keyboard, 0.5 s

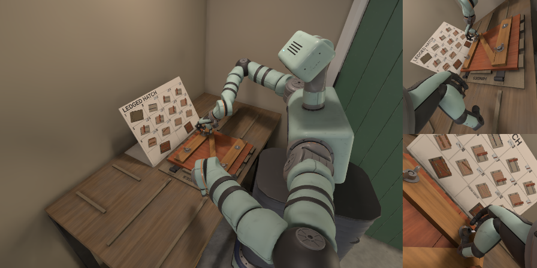R 21 657 883, 1 100 2, -85 -1 52, 17, tips 14 19 91, 14 60 92, 6 37 61. L 0 591 479, 0 100 0, 38 0 -93, 27, tips 13 -12 91, 13 -67 91, 6 -37 62. Base. Camera 713, 1 60 80, 100 -1 0

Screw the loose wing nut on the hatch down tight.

R> r6 z11 thumb -1 -6 0 index 0 6 0 L> x1
